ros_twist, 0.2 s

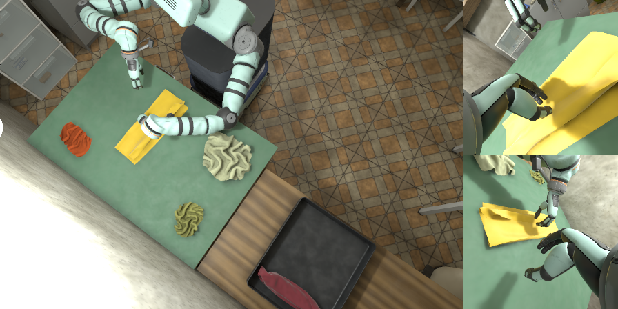R 520 -66 103, -6 -4 -100, 86 50 -7, 45, tips 13 10 104, 18 68 105, 4 68 105. L 648 56 31, 0 0 -100, 3 100 0, 15, tips 13 -26 105, 18 -53 105, 3 -53 105. Base. Camera 798 600 1245, -20 -15 -97, -57 82 -1

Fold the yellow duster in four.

right_twist: {linear: {x: 0.000, y: 0.000, z: 0.000}, angular: {x: 0.00, y: 0.00, z: 0.00}}
right_gripper: {position: 0.045}
right_thumb: {thumb_x: 0.000, thumb_y: 0.000, thumb_z: 0.000}
right_index: {index_x: 0.000, index_y: 0.000, index_z: 0.000}
right_middle: {middle_x: 0.000, middle_y: 0.000, middle_z: 0.000}
left_twist: {linear: {x: -0.001, y: 0.000, z: -0.035}, angular: {x: 0.00, y: 0.00, z: 0.00}}
left_gripper: {position: 0.015}
left_thumb: {thumb_x: 0.000, thumb_y: 0.000, thumb_z: 0.000}
left_index: {index_x: 0.000, index_y: 0.000, index_z: 0.000}
left_middle: {middle_x: 0.000, middle_y: 0.000, middle_z: 0.000}
cmd_vel: {linear: {x: 0.000, y: 0.000}, angular: {z: 0.00}}
